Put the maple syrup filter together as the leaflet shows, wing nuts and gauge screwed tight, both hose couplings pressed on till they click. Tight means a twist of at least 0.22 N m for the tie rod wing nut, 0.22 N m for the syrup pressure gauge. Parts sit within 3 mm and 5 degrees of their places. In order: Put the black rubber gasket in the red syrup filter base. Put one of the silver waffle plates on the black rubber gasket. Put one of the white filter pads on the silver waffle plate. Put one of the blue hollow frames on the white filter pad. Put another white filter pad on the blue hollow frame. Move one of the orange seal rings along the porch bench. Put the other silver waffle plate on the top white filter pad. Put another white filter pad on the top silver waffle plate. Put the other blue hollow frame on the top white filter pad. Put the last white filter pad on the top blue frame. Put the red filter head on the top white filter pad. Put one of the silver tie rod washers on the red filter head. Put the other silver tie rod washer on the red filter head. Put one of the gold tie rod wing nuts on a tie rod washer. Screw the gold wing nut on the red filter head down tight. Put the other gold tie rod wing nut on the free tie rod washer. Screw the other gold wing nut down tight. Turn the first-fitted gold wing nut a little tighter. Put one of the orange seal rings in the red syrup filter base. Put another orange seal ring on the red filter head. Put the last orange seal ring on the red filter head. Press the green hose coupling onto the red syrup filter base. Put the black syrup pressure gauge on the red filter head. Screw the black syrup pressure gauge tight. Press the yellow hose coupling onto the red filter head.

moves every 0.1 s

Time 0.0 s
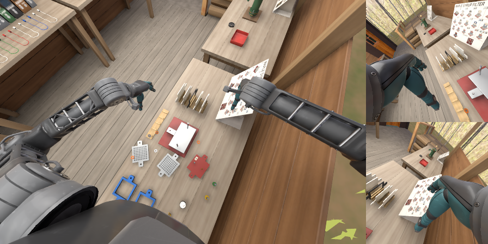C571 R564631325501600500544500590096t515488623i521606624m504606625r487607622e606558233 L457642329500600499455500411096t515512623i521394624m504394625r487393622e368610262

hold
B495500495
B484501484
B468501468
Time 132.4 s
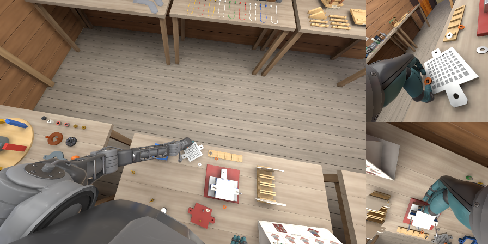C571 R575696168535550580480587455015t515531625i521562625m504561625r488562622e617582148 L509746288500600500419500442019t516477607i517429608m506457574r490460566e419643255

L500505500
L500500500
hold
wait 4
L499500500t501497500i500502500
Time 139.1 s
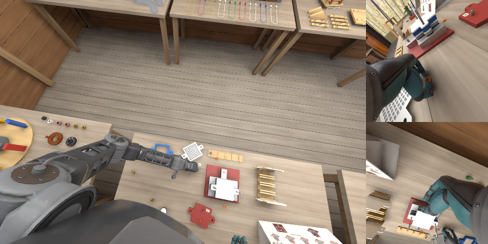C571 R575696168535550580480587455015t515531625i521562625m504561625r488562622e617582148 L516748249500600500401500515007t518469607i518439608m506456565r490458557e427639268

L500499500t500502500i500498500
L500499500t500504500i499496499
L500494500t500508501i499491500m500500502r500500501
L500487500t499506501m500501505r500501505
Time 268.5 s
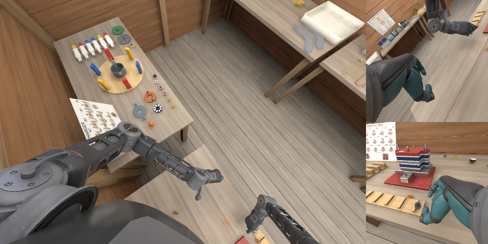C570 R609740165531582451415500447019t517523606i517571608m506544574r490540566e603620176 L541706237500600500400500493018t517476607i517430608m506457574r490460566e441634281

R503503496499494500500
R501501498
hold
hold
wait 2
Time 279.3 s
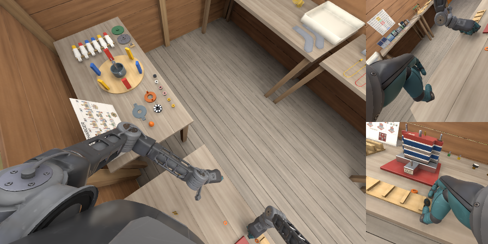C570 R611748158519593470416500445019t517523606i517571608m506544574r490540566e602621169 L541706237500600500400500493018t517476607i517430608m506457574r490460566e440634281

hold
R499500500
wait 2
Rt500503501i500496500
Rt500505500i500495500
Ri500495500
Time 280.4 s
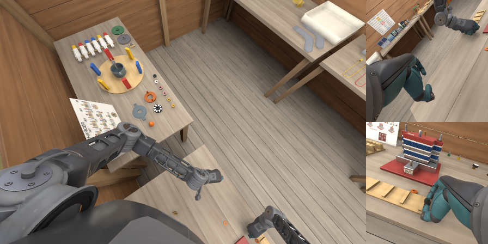C570 R611748158519593470416500445009t518529606i518562608m506544574r490540566e602621169 L541706237500600500400500493018t517476607i517430608m506457574r490460566e440634281

Rt500503500i500495500
Rt500501499i500498499m500500499
Rt500503498i501497497m500500497r500500497
hold
Rt501503499i501496498m500500497r500500497
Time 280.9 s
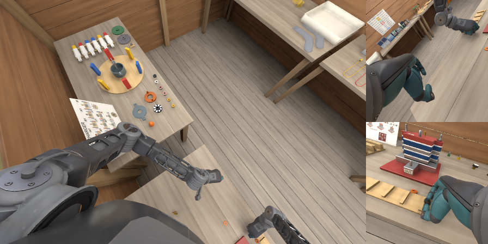C570 R611748158519593470416500445007t517530606i518561607m506544573r490540565e602621169 L541706237500600500400500493018t517476607i517430608m506457574r490460566e440634281

Rt500501500i500497500m500500497r500500497
Rm500500497
Ri500496499m500500497r500501498
Rt500501499
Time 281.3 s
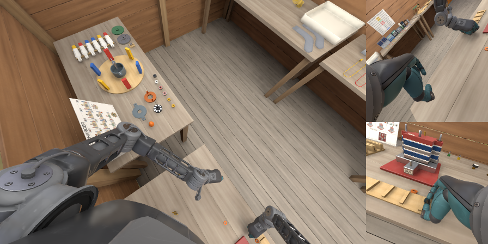C570 R611748158519593470416500445007t518530606i518561608m506544568r490541561e602621169 L541706237500600500400500493018t517476607i517430608m506457574r490460566e440634281

R500497500t500502499i501495498r500501499
R500492500m500500499r500501499
R501485499t500501500i501496499
R501477499
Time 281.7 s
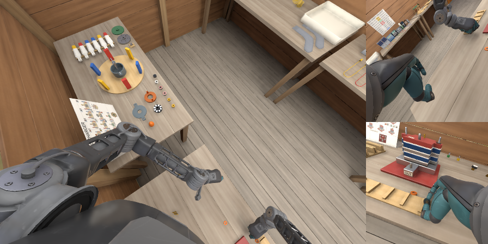C570 R611744158519593470416500445006t518531607i518560608m506544567r490542560e604617167 L541706237500600500400500493018t517476607i517430608m506457574r490460566e440634281

R501466500m500500501
R500455500t499501498
R501449500
R500448500
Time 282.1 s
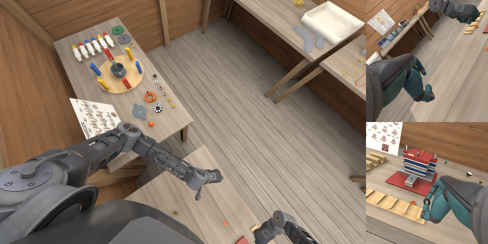C570 R611727158520593470416500445006t517530606i518560608m506544568r490542560e612601159 L541706236500600500400500493018t517476607i517430608m506457574r490460566e440634281

R500448500t500502499i500497498r500499501
R500449500r500499500
R501457500t500503498i500496498m500500499r500500499
R501469500m500500498
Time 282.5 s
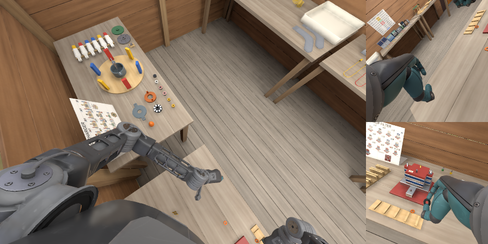C570 R611706158520593470416500445006t517530607i518559607m506544568r490541560e616583152 L541706236500600500400500493018t517476607i517430608m506457574r490460566e440634281

R500483500i500497499r500501498 L499500500
Rt500502498
Rt500501498i500498499r499500500
R500500500m500500501r500499502
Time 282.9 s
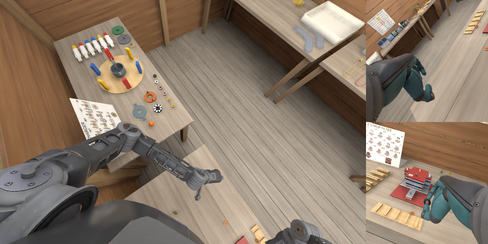C570 R611702158519593470416500445006t517531607i518560608m506544566r490542558e617579151 L540706236500600500400500493018t517476607i517430608m506457574r490460566e440634281

L501500500
R501500500m500500502 B500499496
B499498489
B498496479
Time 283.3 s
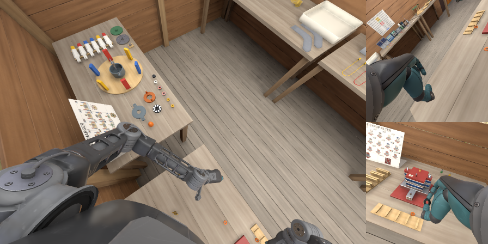C570 R611702158519593470416500446007t517530606i518560608m506544568r490541560e616579150 L541706236500600500400500493018t517476607i517430608m506457574r490460566e441634281

B497494470
B495492461
B494490452
B495487444
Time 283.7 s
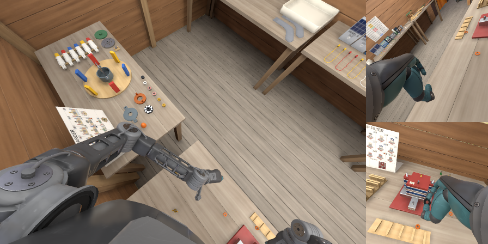C571 R607702157518593469415500448007t517530606i518560608m506544568r490541560e613580150 L539707237500600500400500495018t517476607i517430608m506457574r490460566e440635284

B495486437
B494484432
B494482426
B494481422
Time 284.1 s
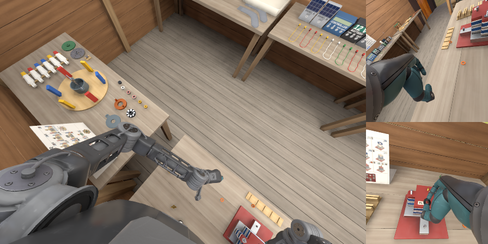C570 R610702154518593469414500448007t517530606i518560608m506544568r490541560e615579147 L542706235500600500400500496018t517476607i517430608m506457574r490460566e444634282

R500500500 B495480419
B497479417
B499478416
B499478417
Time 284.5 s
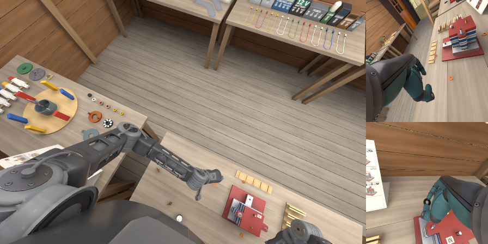C570 R612701151519593470415500448007t517530606i518560608m506544568r490541560e618579143 L544705230500600500400500495018t517476607i517430608m506457574r490460566e445634278

B500479418
B502480420
B503482424
B504483429
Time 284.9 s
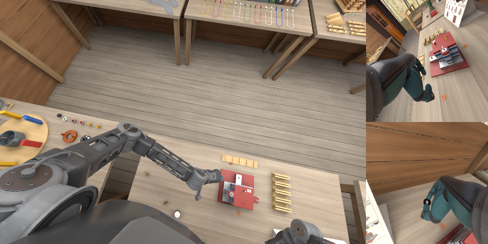C570 R606702158519593470415500447007t517530606i518560608m506544568r490541560e612579151 L538706238500600500400500495018t517476607i517430608m506457574r490460566e438635284

B504485435
B504486441
B504489448
B505491456
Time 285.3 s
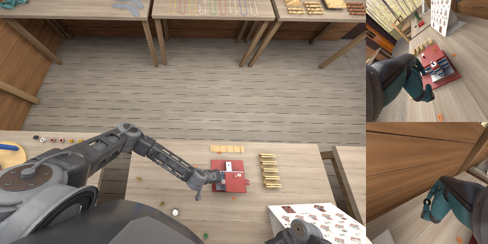C570 R608707158519593470415500447007t517530606i518560608m506544568r490541560e614584150 L539711237500600500400500495018t517476607i517430608m506457574r490460566e440639283

B504493466
B502494475
B501497484
hold
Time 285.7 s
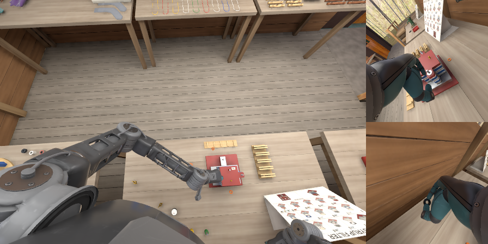C571 R612701159519593470416500445007t517530606i518560608m506544568r490541560e618578152 L542705236500600500400500493018t517476607i517430608m506457574r490460566e441633281

hold
hold
L500500500
hold
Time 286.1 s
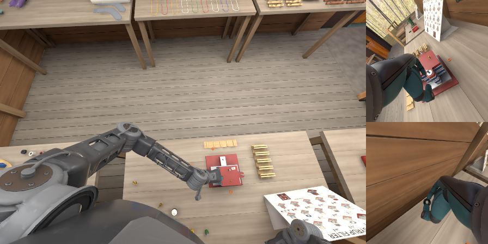C570 R611704161519593470416500445007t517530606i518560608m506544568r490541560e617581154 L541708239500600500400500493018t517476607i517430608m506457574r490460566e440636283

hold
R497501512501504500500 L506501509500497500500
R494502526503509500500 L512503520500493500500
R492503541506514500500 L520505533500488500500
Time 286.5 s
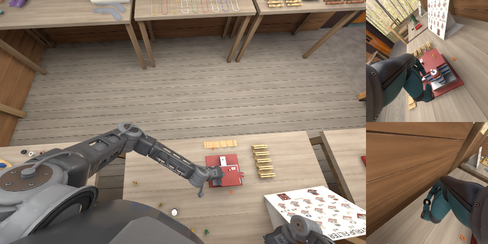C570 R609704168517594471412501453007t517530606i518560608m506544568r490541560e617582154 L544709245500600500401500486018t517476607i517430608m506457574r490460566e441636283

R490503550507518501500 L525506539500485500500e514500497
R488504555507520501500 L527506542500484500500e518499497
R487504558508520501500 L525505541501485500500e518498496
R487504557508520501500 L519504531501488500500
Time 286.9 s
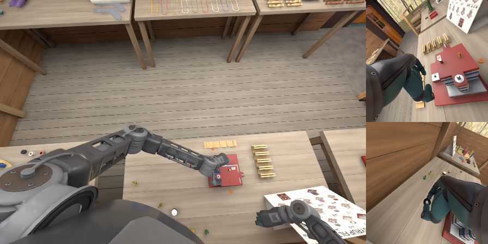C570 R604706192509597478402504480007t517530606i518560608m506544568r490541560e617588158 L555711261499600500406499465018t517476607i517430608m506457574r490460566e448636281

R487504557508521500500 L513503520500492500500
R486504557508521500500 L506502510500496499500
R487504557508521501500 L502501505
R487505557508520501500
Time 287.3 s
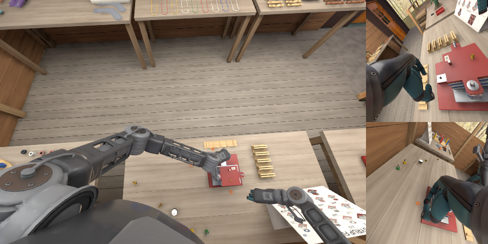C570 R598708216503599487401504511007t517530606i518560608m506544568r490541560e616594163 L557712265500600500409500460018t517476607i517430608m506457574r490460566e451636280

R487505556508520501500t500502499i500497500
R487504554508520500500t500503498m500500499
R488503550507519500500r500501499 L500500500
R491503539506514500500i501496498m500501498e498510511
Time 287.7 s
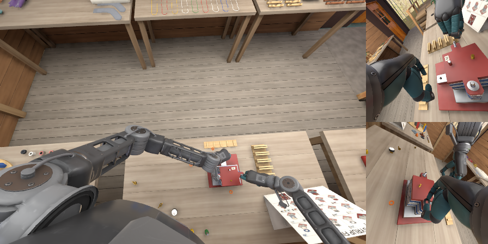C570 R593710239500600497408501538006t517531607i518561609m507544567r490542559e615602168 L557712266500600500408500460018t517476607i517430608m506457574r490460566e451636280

R494502526504509500500t500503498m500501498r500501498
R497501513503505500500
R498500505t500502498i500497499
R499500501t500501498m500499501r500499501
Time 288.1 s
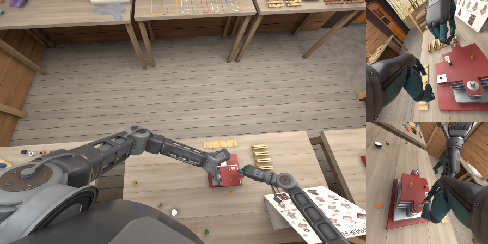C570 R591711244500600500410500544007t517531607i518561608m507545565r490542558e614604170 L557712265500600500408500460018t517476607i517430608m506457574r490460566e451636280

Rm500499502
Rr500499502
hold
hold
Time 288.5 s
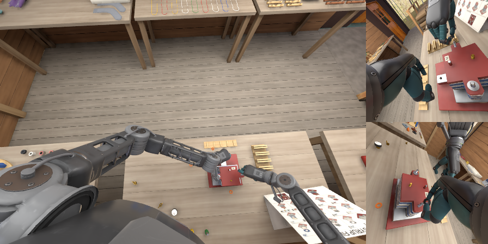C570 R591711244500600500410500544007t517530606i518561608m507544567r490541560e614604170 L557712266500600500408500460018t517476607i517430608m506457574r490460566e451636280

R499502499498500497500
R499504499496500495500
R498505500495500494500
R498506499495500493500
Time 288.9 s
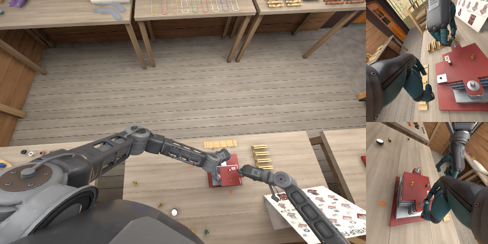C570 R591712243507600495410509544007t517530606i518561608m507544567r490541560e615604172 L557712266500600500408500460018t517476607i517430608m506457574r490460566e451636280

R498505499496500494500
R498504499497500495500
R499502499498500496500
R500501500
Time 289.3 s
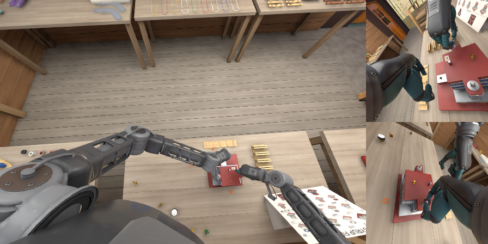C570 R591714243513599491411516543007t517530606i518561608m507544567r490541560e615604173 L557712266500600500408500460018t517476607i517430608m506457574r490460566e451636280

hold
R500500500
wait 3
R500501500
R500503499
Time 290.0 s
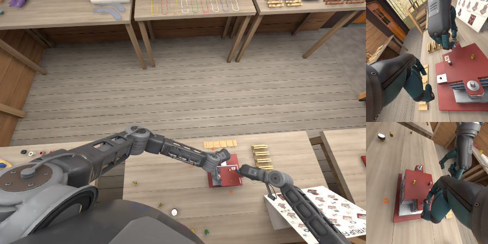C570 R591714243514599491411517543007t517530606i518561608m507544567r490541560e615604173 L557712266500600500408500460018t517476607i517430608m506457574r490460566e451636280

R499505499
R500506499
R500506500
R500505500
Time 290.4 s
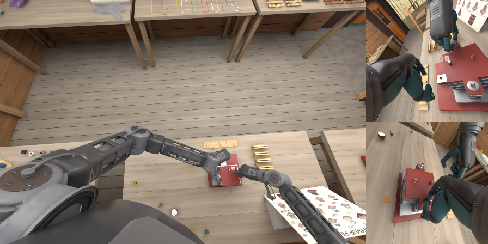C570 R591716243514599491411517543007t517530606i518561608m507544567r490541560e614606174 L557712266500600500408500460018t517476607i517430608m506457574r490460566e451636280

R499505500
R500506500
R500506500
R500505500
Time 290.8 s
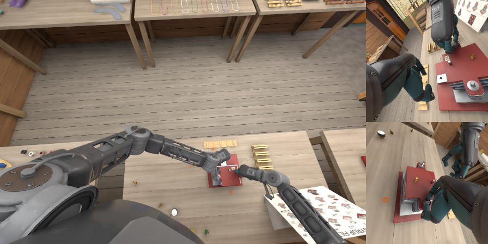C570 R591719243514599491411516543007t517530606i518561608m507544567r490541560e613607175 L557712266500600500408500460018t517476607i517430608m506457574r490460566e451636280

R500505500
R500506500
R500506500
R500499500
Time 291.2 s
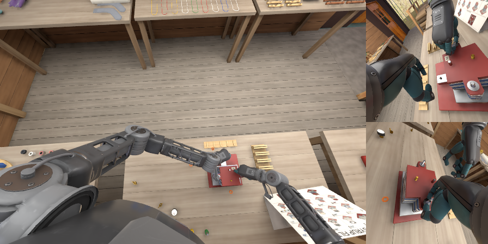C570 R591720243514599491411516543007t517530607i518560607m507544567r490541560e613608175 L557712266500600500408500460018t517476607i517430608m506457574r490460566e451636280

hold
hold
hold
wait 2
Rt500501499i500498500
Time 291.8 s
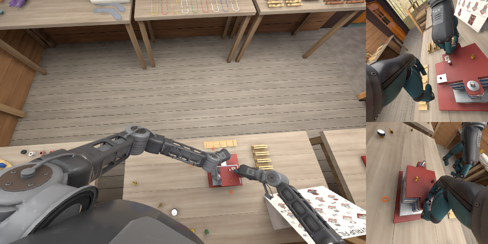C570 R591720243514599491411517543007t517530607i518560608m507544567r490541560e613608175 L557712266500600500408500460018t517476607i517430608m506457574r490460566e451636280

R500499500i500499500
Rt500499500i500501500
R500499500t500496500i500503499
R500495500t499494500i499507499
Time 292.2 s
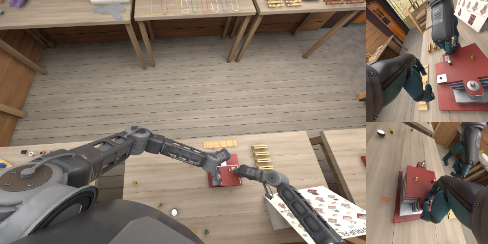C570 R591719243514599491411517543010t517528607i518562608m507544567r490541560e613608175 L557712266500600500408500460018t517476607i517430608m506457574r490460566e451636280

R500490500t499493501i499509499m500500503r500499503
R501484500t500497500m500500505r500499504
R501480500m500500505r500499505
R500479500m500500504r500500503
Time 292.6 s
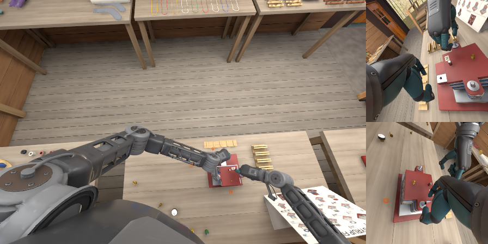C570 R591712243514599491411517543018t517523607i517570607m507544572r490540565e615604173 L557712266500600500408500460018t517476607i517430608m506457574r490460566e451636280

R500482500i500500501r500500502
R500489500
R500495500i500499500
hold
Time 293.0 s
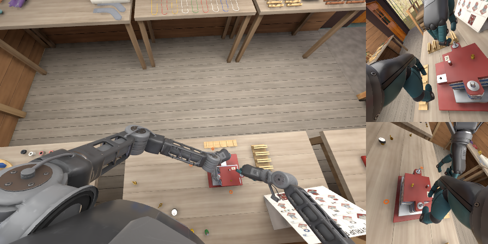C570 R591708243514599491411517543018t517524607i517570608m507544574r490540566e616601171 L557712266500600500408500460018t517476607i517430608m506457574r490460566e451636280

hold
hold
B498504500
B492514500
B483528500
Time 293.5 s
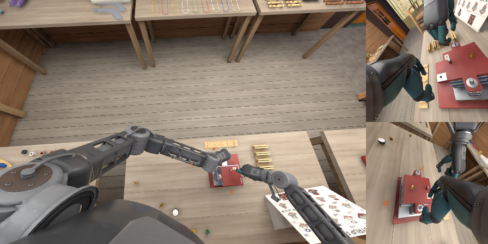C571 R590705241514599491411517543018t517524607i517570607m507544574r490540566e617598170 L557709264500600500409500459018t517476607i517430608m506457574r490460566e451633278

B477539500
B475543501
B478538501
B484527500
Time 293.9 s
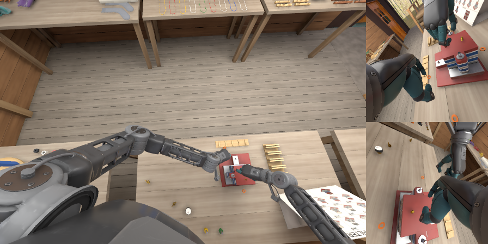C571 R588708241514599491411516543018t517524607i517570607m507544574r490540566e616601170 L555712264500600500408500460018t517476607i517430608m506457574r490460566e450636279

B493512500
hold
hold
hold
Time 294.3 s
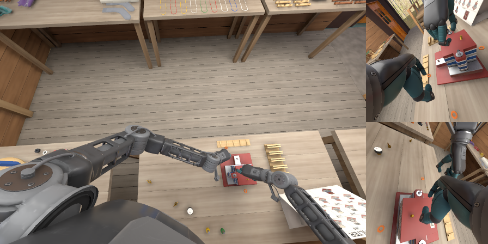C570 R590705241514599491411517543018t517524607i517570607m507544574r490540566e615598169 L557709264500600500408500460018t517476607i517430608m506457574r490460566e450633279

hold
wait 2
Rt500500501i500501502m500500501
Rt500495508i500508511m499501512
Rt502482516i502522517m498510532
